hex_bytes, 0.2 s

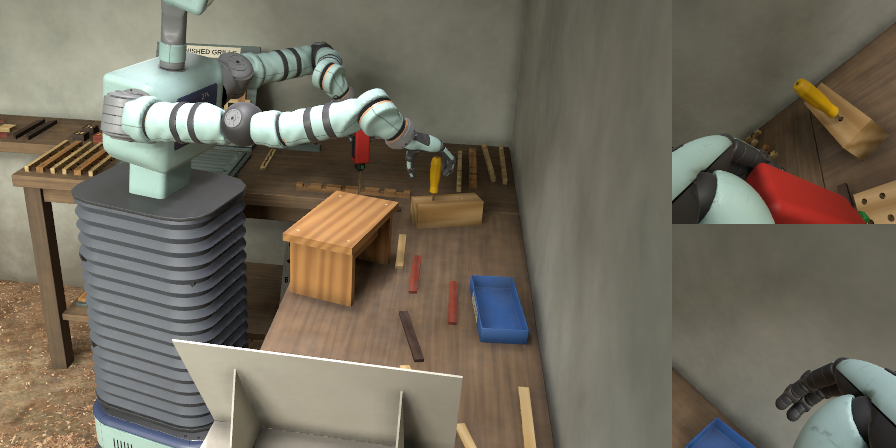R 203 554 1505, 15 93 33, 99 -16 1, 53, tips 13 7 105, 18 72 106, 4 72 105. L 81 651 2024, -3 100 9, -95 0 -30, 37, tips 13 -14 104, 18 -64 106, 3 -64 105. Base. Camera 893, 1 41 91, 100 -2 0

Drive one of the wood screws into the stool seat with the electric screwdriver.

80080080080080080057A800800800800800800800800800800800800800800800B877EC8007FE800800800800800800800800800
